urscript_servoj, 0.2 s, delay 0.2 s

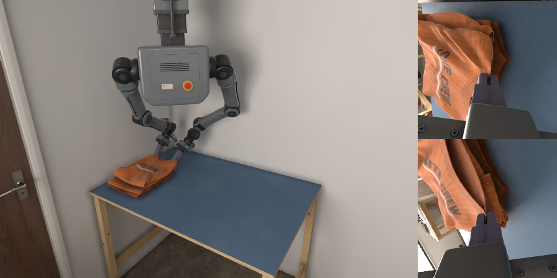R joints 33 23 -77 70 -54 7 89, 288 18 93, -35 66 -67, 32 -58 -75, 3. L joints 26 -6 -35 43 -2 -109 76, 392 139 95, -46 49 -74, 51 -54 -68, 3. Torso joints 663. Base. Camera -1413 46 892, 92 -14 -37, -15 -99 -1
servoj([0.5734, 0.3937, -1.3445, 1.2263, -0.9440, 0.1146, 1.5525]) # right
rq_move(247) # right
servoj([0.4481, -0.0976, -0.6169, 0.7544, -0.0401, -1.8996, 1.3307]) # left
rq_move(247) # left
set_torso([0.663])
set_base([0.000, 0.000, 0.0000])

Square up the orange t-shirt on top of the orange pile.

servoj([0.5912, 0.4144, -1.3330, 1.2600, -0.9687, 0.0964, 1.5790]) # right
servoj([0.4753, -0.1172, -0.6118, 0.7329, -0.0374, -1.9036, 1.3270]) # left
rq_move(240) # left
set_base([0.000, 0.000, 0.0001])
